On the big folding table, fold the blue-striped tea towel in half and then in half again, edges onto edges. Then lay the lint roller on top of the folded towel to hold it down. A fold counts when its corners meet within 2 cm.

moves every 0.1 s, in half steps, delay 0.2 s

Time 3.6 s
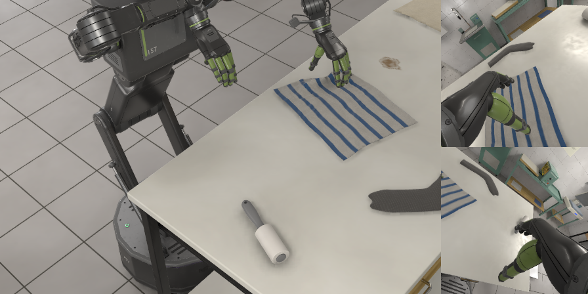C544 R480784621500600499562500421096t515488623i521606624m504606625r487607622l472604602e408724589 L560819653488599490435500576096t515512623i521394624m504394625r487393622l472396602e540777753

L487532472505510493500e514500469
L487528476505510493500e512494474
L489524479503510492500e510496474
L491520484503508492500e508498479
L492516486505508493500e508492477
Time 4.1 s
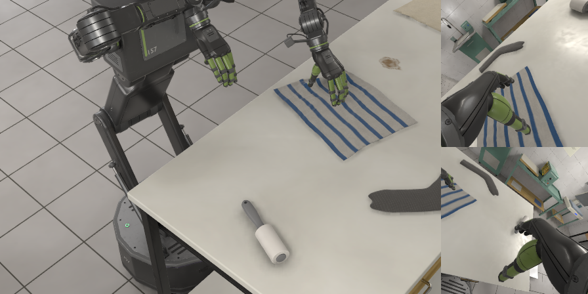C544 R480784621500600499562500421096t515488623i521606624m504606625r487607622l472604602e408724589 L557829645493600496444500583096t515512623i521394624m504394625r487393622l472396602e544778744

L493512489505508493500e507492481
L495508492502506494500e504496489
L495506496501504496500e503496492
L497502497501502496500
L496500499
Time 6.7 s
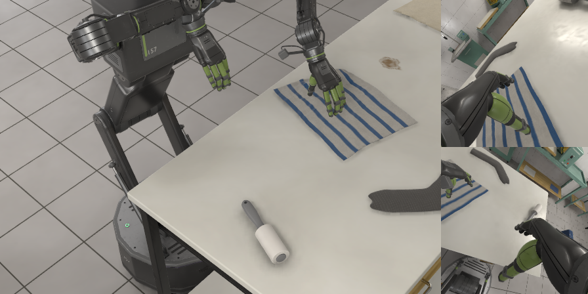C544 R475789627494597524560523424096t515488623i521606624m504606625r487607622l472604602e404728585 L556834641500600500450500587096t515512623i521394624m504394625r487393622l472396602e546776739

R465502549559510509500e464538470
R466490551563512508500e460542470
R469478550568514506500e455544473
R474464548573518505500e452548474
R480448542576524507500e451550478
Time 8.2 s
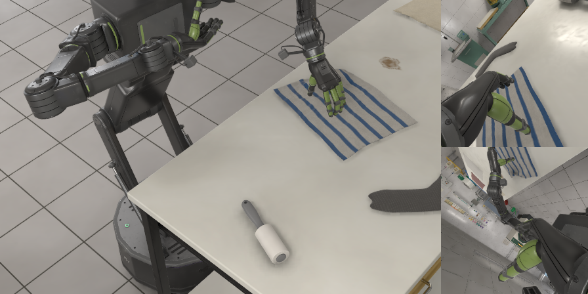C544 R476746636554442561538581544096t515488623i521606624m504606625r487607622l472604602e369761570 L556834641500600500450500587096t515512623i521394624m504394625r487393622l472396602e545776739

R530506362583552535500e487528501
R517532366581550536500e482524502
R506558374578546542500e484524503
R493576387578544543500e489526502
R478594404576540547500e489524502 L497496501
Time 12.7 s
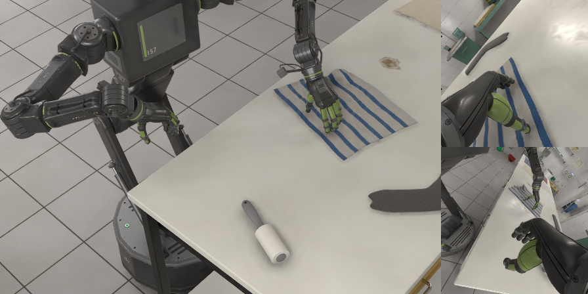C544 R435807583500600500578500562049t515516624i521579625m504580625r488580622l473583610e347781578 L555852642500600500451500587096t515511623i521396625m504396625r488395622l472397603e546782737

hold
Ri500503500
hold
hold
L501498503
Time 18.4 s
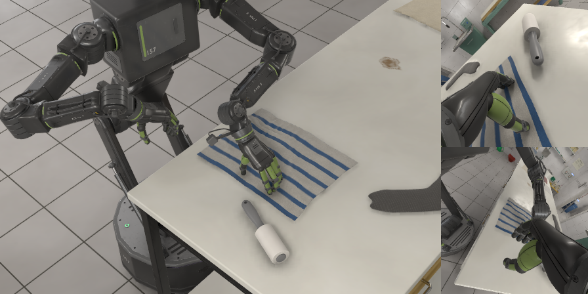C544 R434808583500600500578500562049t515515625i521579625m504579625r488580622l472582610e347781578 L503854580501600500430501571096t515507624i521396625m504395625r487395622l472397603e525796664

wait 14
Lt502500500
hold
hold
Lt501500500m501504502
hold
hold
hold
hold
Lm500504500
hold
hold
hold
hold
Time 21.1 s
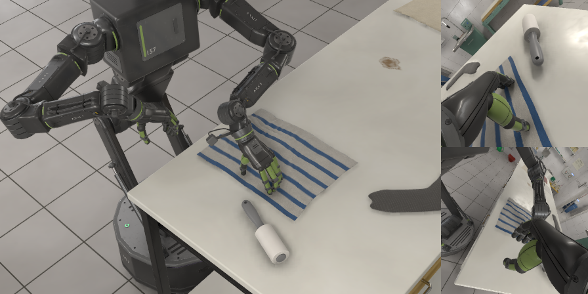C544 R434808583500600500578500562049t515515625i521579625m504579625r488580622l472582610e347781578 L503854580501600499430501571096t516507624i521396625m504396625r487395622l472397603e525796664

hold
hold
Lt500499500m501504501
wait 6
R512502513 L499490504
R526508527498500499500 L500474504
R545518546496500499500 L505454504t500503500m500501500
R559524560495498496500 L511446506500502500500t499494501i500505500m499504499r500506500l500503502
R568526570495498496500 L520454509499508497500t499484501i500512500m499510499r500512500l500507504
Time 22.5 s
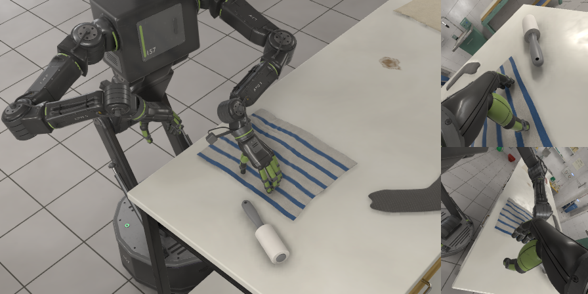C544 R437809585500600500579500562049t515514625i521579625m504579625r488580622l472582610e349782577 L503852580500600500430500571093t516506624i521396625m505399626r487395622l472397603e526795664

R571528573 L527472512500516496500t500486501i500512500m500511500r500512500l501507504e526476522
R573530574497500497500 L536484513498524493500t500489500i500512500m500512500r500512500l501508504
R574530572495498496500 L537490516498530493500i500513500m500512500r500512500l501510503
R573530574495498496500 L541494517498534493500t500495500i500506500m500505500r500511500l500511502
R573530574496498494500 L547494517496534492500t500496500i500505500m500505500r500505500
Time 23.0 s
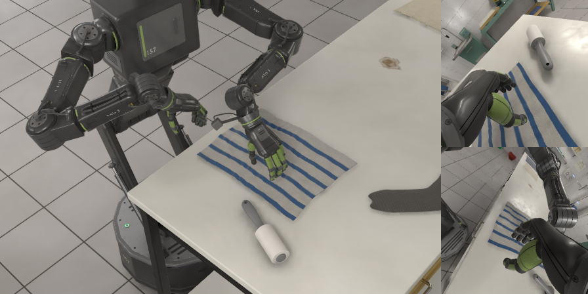C544 R455816602503600496578500563049t515514625i521579625m504579625r488580622l472582610e366788572 L509843582503600499439503579066t515492625i521411625m504411626r488409622l473405607e532789669

R571530573496498494500 L551496519496532492500t500501500i500501500m500501500r500503500l500505500
R572530571495500496500 L551496519497532490500t500495500i500504500m500503500l500502500
R572528571495500496500 L549496518499532491500t500498500i500502500
R572528571496498494500 L548496520498532493500t500492499i500504499m500503499
R572530571496498494500 L549496518498532493500t500501500i500499500m500501500e520482544
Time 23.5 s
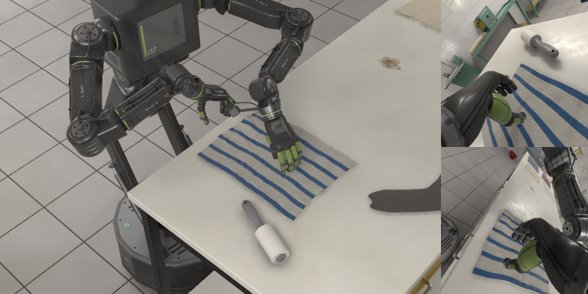C544 R475825621507599492577500564049t515514625i521579625m504579625r488580622l472582610e392796572 L522842586510599495467508594053t515488625i521420625m504419625r488420622l473418609e540787682

R572530571495500496500 L549494518497532490500t500502500i500499500e517480536
R570530570495500496500 L547494517497532490500t500503500m500499500
R568530570496498494500 L547496517499534491500
R565528567496498494500 L549494518499534491500
R561526561 L549494518497532490500
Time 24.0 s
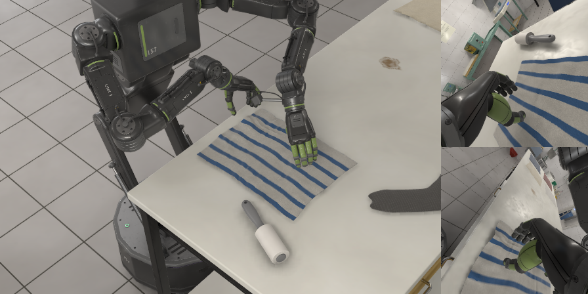C544 R496834641510599487576500565049t515514625i521579625m504579625r488580622l472582610e417802582 L535841590515598490497511599049t515485624i521421625m504421625r488420622l473418609e545783693

R545518544497500497500 L548496515497532490500
R529512530 L548496515499532491500
R512506513 L547496517499532491500
L545496517499534491500
L545496517499534491500
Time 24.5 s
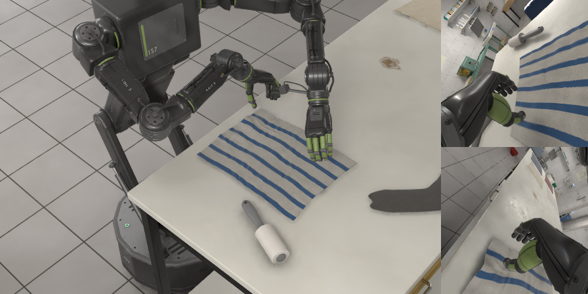C544 R511840655513598484576500565049t515514625i521579625m504579625r488580622l472582610e433805594 L550841595518597483528512595050t515486624i521421625m504421625r488420622l473418609e547781699

L545496517497532490500
L547496517497534490500
L547496517499534491500
L541496515499528491500
L530496511498522493500
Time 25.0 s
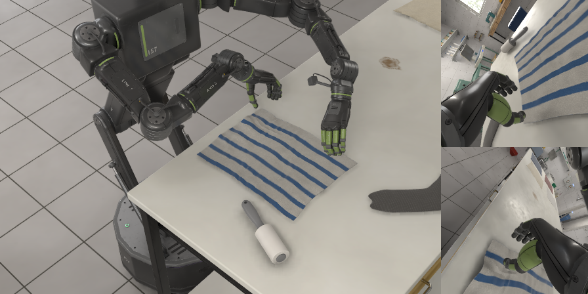C544 R511841655514598484576500565049t515514625i521579625m504579625r488580622l472582610e433805595 L563840599519595475557510582050t515486624i521421625m504421625r488420622l473418609e546787699

L514496507500514496500
L501496503
L497496501
hold
hold
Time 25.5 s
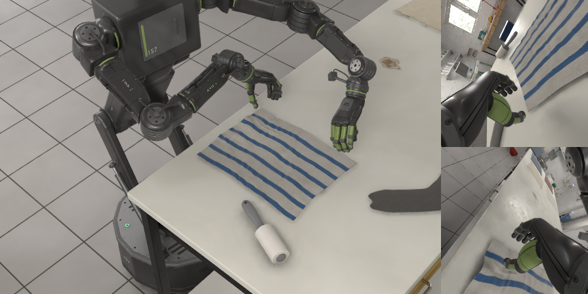C544 R511841655514598484576500565049t515514625i521579625m504579625r488580622l472582610e433805595 L571840601518594470571509570050t515486624i521421625m504421625r488420622l473418609e545788695

R497498501
hold
L496496500
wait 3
R500512500 L496510500
R502528501e497508503 L495526502502500501500e496508488
R504542501 L495542502503500503500e492512480
R504548500 L495548502503502503500
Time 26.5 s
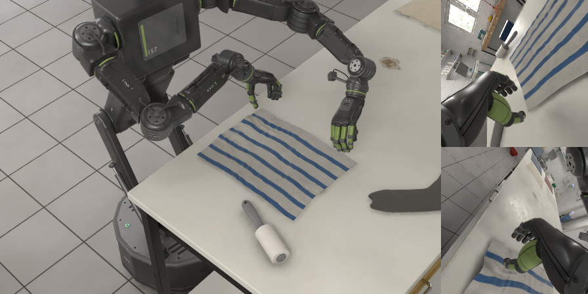C544 R511842655514598484576500565049t515514625i521579625m504579625r488580622l472582610e433806595 L570840601518594470571508570050t515486624i521421625m504421625r488420622l473418609e545788695

R503544499 L493544502504502501500
R500532500 L496532500
R496526500 L496524500
R496522500 L497520503
R498512499 L497512503
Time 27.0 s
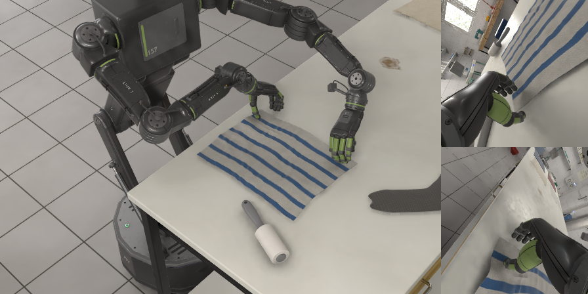C544 R513853655513598484576500566049t515514625i521579625m504579625r488580622l472582610e431810597 L570852601516595473571508570050t515486624i521421625m504421625r488420622l473418609e542793691

hold
hold
R496512494502500501500t501506500i501496500m500495500r500495500l500496500 L496510499t502495500i500505500m500505500r500505500l500505500
R493512491503500499500t501506500i501495500 L495510496
R493512491503500497500m500495500r500495500 L493510495i500505500m500505500r500505500l500504500
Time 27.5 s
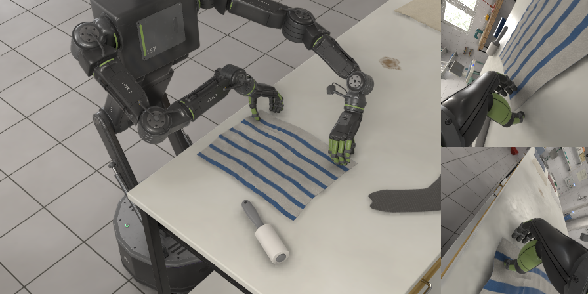C544 R513855656514598484575500566050t514513624i520579625m504579625r488580622l472582610e431811597 L570854601517595473571507570050t513485624i521421625m504421625r488420622l473418609e542794690

R493512491t501505500i500496500m500495500r500495500l500496500 L490510492502500501500i500504500m500504500r500505500l500505500
R493512491503500497500i500496500m500495500r500495500 L490510492i500504500m500504500r500505500
R493512489504500495500t501504500i500496500m500495500r500495500l500497500 L489508494i500504500m500504500r500505500l500505500
R493512489t501504500i500496500m500495500r500495500l500496500 L491508495t503499500i500504500m500504500r500505500l500505500
R493512491503500497500i500496500m500495500r500495500l500496500 L491508495i500504500m500504500r500505500l500505500
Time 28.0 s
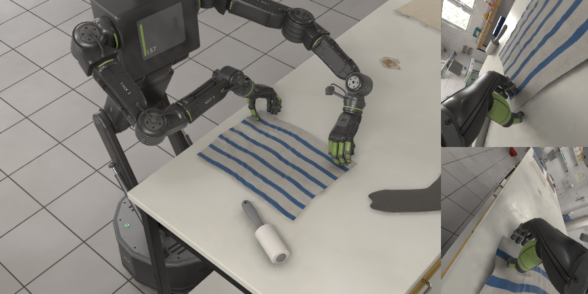C544 R511855655516598486575497566038t514519624i521573625m504571625r488572622l472576610e429812596 L569854600518595474571506571042t512486624i521429625m504428625r488428622l473426609e541793689

R493512491t500503501i500496500m500495500r500495500l500496500 L491508495i500503500m500504500r500505500l500505500
R493512491i500496500m500495500r500495500l500495500 L491508495497500503500i500503500m500504500r500505500l500505500
R493512491t501502501i500496500m500495500r500495500l500495500 L491508495t503497500i500503500m500504500r500505500l500505500
R495512492t501502501i500496500m500495500r500495500l500495500 L491508497499502502500i500503500m500504500r500505500l500505500
R495512490t501502501i500495500m500495500r500494500l500494500 L491508495i500503500m500504500r500505500l500505500
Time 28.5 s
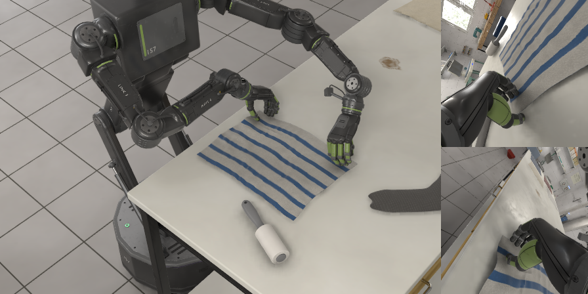C544 R510854654518598487575495566024t514526624i521566625m504563625r488564622l472570610e426813594 L568854599518595473570507571040t512490624i521435625m504434625r488436622l472434609e541794688

R493512489t500502501i500496500m500495500r500494500l500494500 L489508494i500503501m500504501r500505500l500505500
R493514491t500503501i500495500m500495500r500494500l501494500 L489508494t503495501i500503501m500504500r500505500l500506500
R493514491t500503501i500494500m500494500r500494500l501494500 L489508494i500503501m500505500r500505500l500506500
R491514488t500504500i500493499m500493499r500494500l500494500 L491508497i500504501m500506500r500505500l500506500
R491514488t500500499i500498499m500492499r500494500l500494500 L491510495i500504500m500505500r500506500l501506500
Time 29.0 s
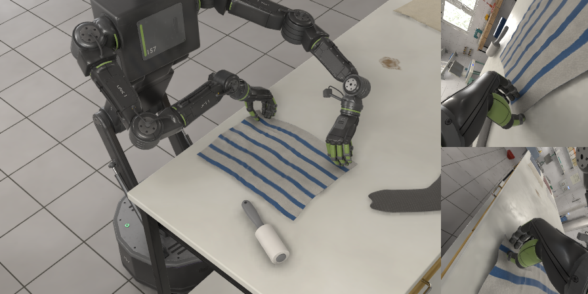C544 R509854653518598488575494566013t515531624i521562626m504557626r488555622l472561610e425813593 L567854598517595473571507570034t512490624i521442625m504441626r488444622l472442609e541794688

R493514491t500501500i499497499m500495499r500497499l500494499 L492510497i501505500m500506500r500506500l501505500
Rt501513496i499491497m501494497 Li501505500m500506500
Rt503526490i499484494m501491494 L496510500i500505500m500506500
Rt504535483i499480491m501488492l500499500 Lt502484499m500502499
Rm501488493 Lt503468495i499510496m500505497
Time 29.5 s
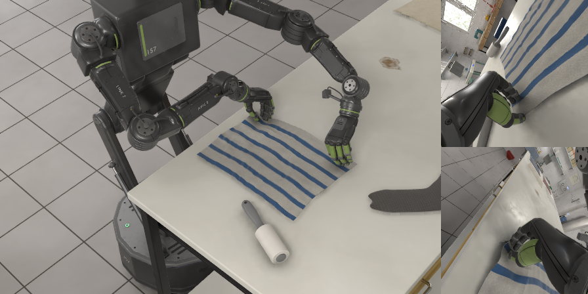C544 R509855652519598488575494566005t515535624i521558625m504553627r488548621l472551609e424813593 L566853597517595473571507570025t513489625i521449626m504450626r488452622l473450610e541794687

R494510498i498484493 L496508500t506456488i498516492m501508495
R492500497i496484493m502487494r500499500l500499500 L491496497t507459485i498517491m501510495
R489488494i496483493 L489482496
R486472491t504528485i498481492l500499500 L486468491t506474489
R484462490t506525488i502481493 L486458491t506475489
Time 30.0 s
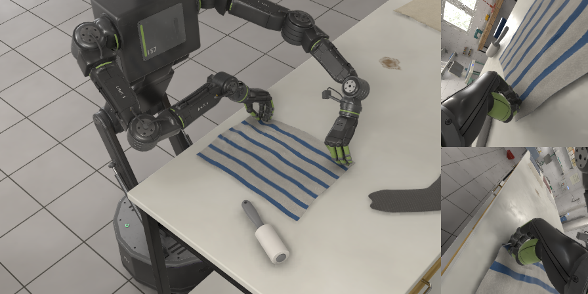C544 R508855651518598488575494566000t515542622i521555625m503552626r488548621l472550609e423813592 L565854596517595473571507570000t513463621i520458623m505456623r488453622l473451609e541794687

R487472495t504517493i500484494m501497499 L489470496t506475489
Rt501507498i495489496m500499500 Lt506474488
Rm500498500 Li499512493m500504496r500496500l500496500
Rt502508497 L497498501t506476488i499511493
Rt503508497 Lt504485493i500507496m500502498
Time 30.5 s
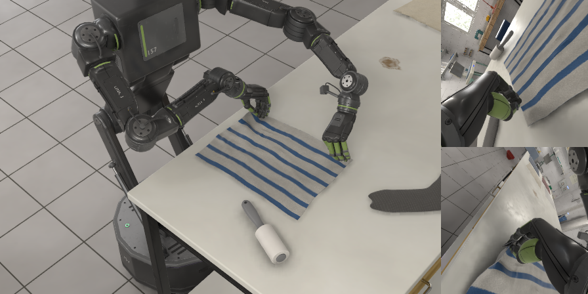C544 R506849649518598488575494565000t514546621i523556626m504546624r488548621l472549609e422810590 L563848595517595473571507570000t513461621i520457623m505455624r488453622l473451609e542791688

Lt503493497i501504498m500500499
L499496504t502499499i501498500m500495501r499495501l499495501
R496498500i498487496 L499496508t501515503i500483504m499485503r499482502l497484502
L500498511t501528503i500466503m499468503r500470501l499477501
L502498511500498500500t500530503i500466502m500468501r501476499l501475499
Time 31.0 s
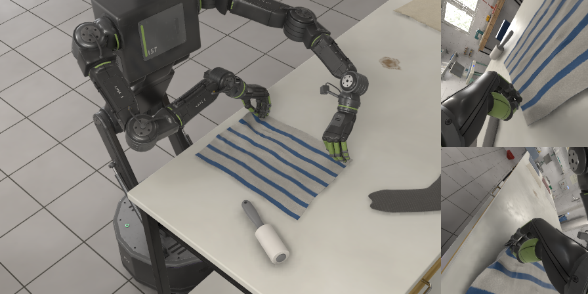C544 R506849649518598488575494566000t514546621i522556626m504546624r488548621l472549609e422810590 L564848595516595473571508570000t513459621i523453624m504451624r487448622l472446610e542791689

Rt503510496m501497498 L502498511i499479499m501479499r501488498l502483498
L502498511i498491498r500493498l501490498
L500498511t501502500
L500498511501498498500m500500499
L500498511t501499500i499500500
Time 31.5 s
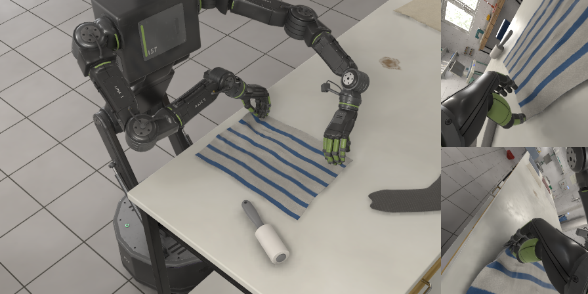C544 R506849649518598488575494566000t514546622i523556627m504546624r488548621l472549609e422810590 L565848598517595473570508571060t514491624i522416626m504416626r487419622l472415610e543791691

L502500511i500501500
L502500511
L500502511
L499508508500498500500
L500518506
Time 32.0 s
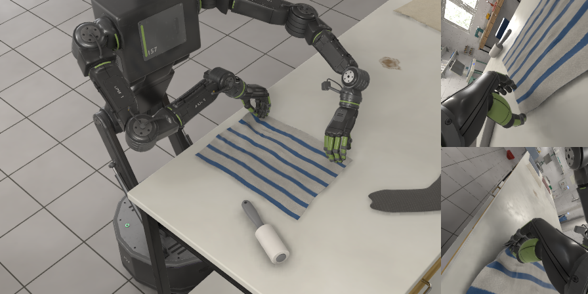C544 R506849649518598488575494566000t514546622i523556627m504546624r488548621l472549609e422810589 L566849601518595474570507571060t515491624i521416625m504416625r487415621l472414609e544792694

L499524504
L497524501
L496514500
L497508503
hold
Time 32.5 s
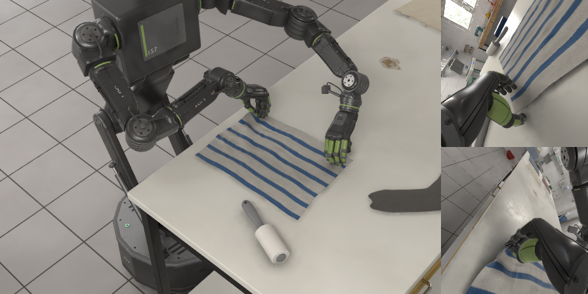C544 R506849649518598488575494566000t514546622i523556627m504546624r488548621l472549609e422810589 L567853602518595474569507572060t515491624i521416625m504416625r487415621l472414609e543794694

hold
L496506499t502497501i500502500m500502500r500503500l500503500
L495506496t502494501i500505500m500505500r500505500l500506500
L493506495500502500500i500505500r500505500
L491508495t501495500i500505500m500505500r500505500l500506500
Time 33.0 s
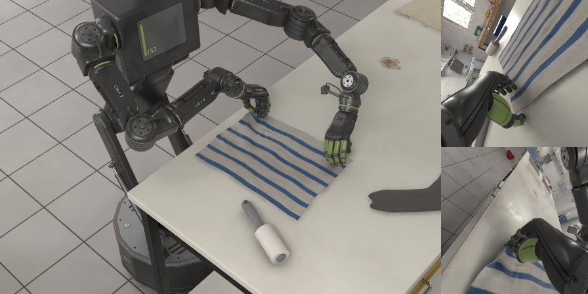C544 R506849649518598488575494565000t514546622i523556627m504546624r488548621l472549609e422810590 L566854602518595474569506572059t514491624i521417625m504417625r487417621l472416609e543794694

L491508495500500500500i500505500m500505500r500505500l500506500
L491506495i500505500m500505500r500505500l500506500
L491506495t502499500i500505500m500505500r500505500l500506500
L491506495i500505500m500505500r500505500l501506500
L491506497499502502500i500505500m500505500r500505500l501506500
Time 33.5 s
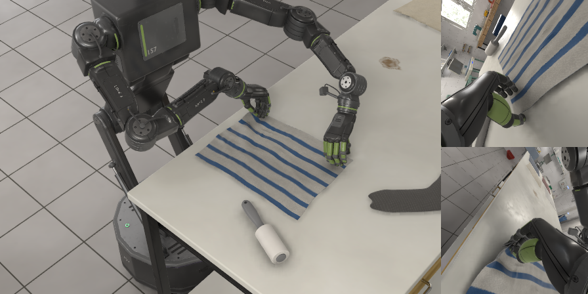C544 R506849649518598488575494565000t514546622i523556627m504546624r488548621l472549609e422810589 L566854600519595475569505572050t513491624i521425625m504425625r487425621l472426609e543794693

L492506497i500505500m500505500r500505500l500505500
L492506497499500502500i500505500m500505500r500505500l500505500
L492506497499500504500i500505500m500505500r500505500l500505500
L491506497i500505500m500505500r500505500l500505500
L491506497i500505500m500505500r500505500l500505500
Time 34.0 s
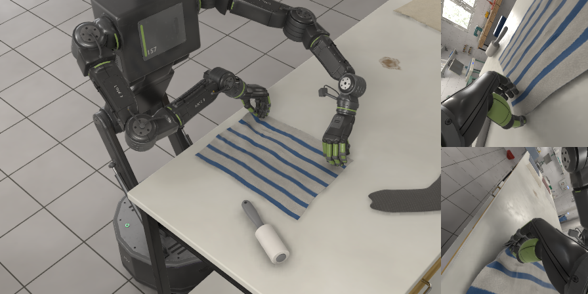C544 R506849649518598488575494565000t514546622i523556627m504546624r488548621l472549609e422810589 L564854599518595474569506572047t513495624i521432625m504433625r487433621l472434609e542794692

L489506494t502496501i500506500m500505500r500505500l500505500
L491506495i500505500m500505500r500505500l500505500
L491506497i500505500m500505500r500505500l500505500
L492506497t503496500i500505500m500505500r500505500l500505500
L492506497t503497500i500505500m500505500r500505500l500505500
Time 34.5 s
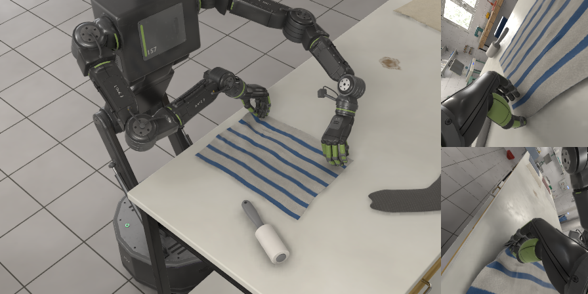C544 R506849649518598488575494566000t514546622i523556627m504546624r488548621l472549609e422810589 L563854598518595474569507572040t512496624i521440625m504441625r487441621l472442609e542795691

L492506497i500505500m500505500r500505500l500505500
L492506497i500505500m500505500r500505500l501505500
L492508497i500505500m500505500r500505500
L494508500500500500500i500505499m500505500r500505500
Lt502482500m500502499
